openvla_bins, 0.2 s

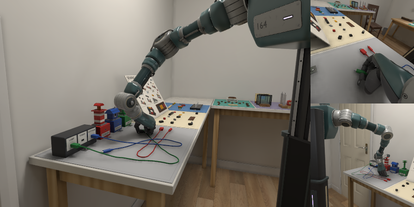R -50 144 947, -13 83 54, 96 -2 27, 0, tips 18 35 105, 20 56 107, 7 44 69, -10 40 62, -21 39 56. Base. Camera 281, 1 -99 -15

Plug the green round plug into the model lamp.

128 128 128 128 128 128 0 127 125 130 127 130 130 128 128 126 128 128 127 128 127 127 128 128 128
